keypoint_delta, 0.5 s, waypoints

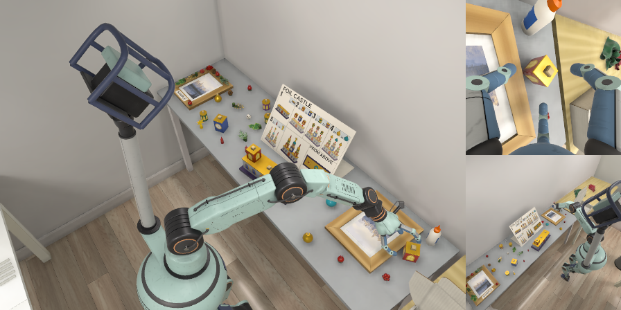R 503 1387 715, 62 71 -33, -10 -35 -93, 97, tips 0 -57 146, 49 28 146, -49 28 147. Base. Camera 1474, -8 75 65, 99 10 0

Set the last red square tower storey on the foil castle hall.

R532536484498490473501509524t500513500i488493500m513493499 B500500500
